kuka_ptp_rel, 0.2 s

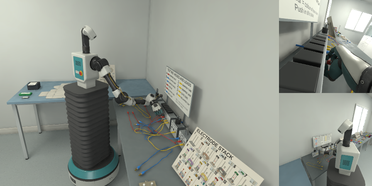R joints 8 32 63 -30 -91 137, 313 -657 45, 8 -56 -83, -70 -63 35, 5, tips 14 33 105, 18 60 107, 7 45 63, -10 44 56, -22 42 51. Torso joints 419. Base. Camera -970 -1388 846, 73 58 -37, 63 -77 4

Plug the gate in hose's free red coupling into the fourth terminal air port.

PTP_REL {A1 -4.42, A2 0.85, A3 5.44, A4 1.35, A5 -0.07, A6 -1.44}
GRIP(6.4)
